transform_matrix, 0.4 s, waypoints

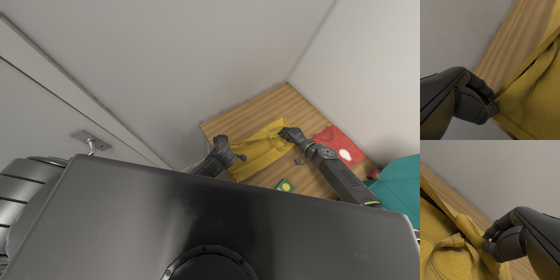R 479 -290 842, 40 29 -87, 71 51 50, 0, tips 13 39 102, 19 49 106, 3 47 106, -10 40 102, -23 42 91. L 361 -6 850, 2 1 -100, -99 -16 -2, 0, tips 14 -35 103, 18 -48 105, 4 -46 104, -10 -42 102, -23 -45 92. Base. Camera 110 9 1478, 40 7 -91, 18 -98 0
right matrix: -0.583 0.705 0.404 0.479 0.813 0.507 0.288 -0.290 -0.002 0.496 -0.868 0.842; gripper: 0.000; thumb: 0.013 0.039 0.102; index: 0.019 0.049 0.106; middle: 0.003 0.047 0.106; ring: -0.010 0.040 0.102; little: -0.023 0.042 0.091
left matrix: 0.163 -0.986 0.022 0.361 -0.987 -0.163 0.007 -0.006 -0.003 -0.023 -1.000 0.850; gripper: 0.000; thumb: 0.014 -0.035 0.103; index: 0.018 -0.048 0.105; middle: 0.004 -0.046 0.104; ring: -0.010 -0.042 0.102; little: -0.023 -0.045 0.092
base: 0.000 0.000 0.000

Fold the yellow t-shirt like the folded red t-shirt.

right matrix: -0.582 0.706 0.404 0.480 0.813 0.506 0.287 -0.290 -0.002 0.496 -0.868 0.842; thumb: 0.017 0.063 0.088; index: 0.016 0.028 0.096; middle: 0.004 0.037 0.101
left matrix: 0.144 -0.988 0.055 0.350 -0.990 -0.144 0.006 -0.016 0.002 -0.055 -0.998 0.851; thumb: 0.014 -0.045 0.099; index: 0.017 -0.040 0.102; middle: 0.004 -0.044 0.103
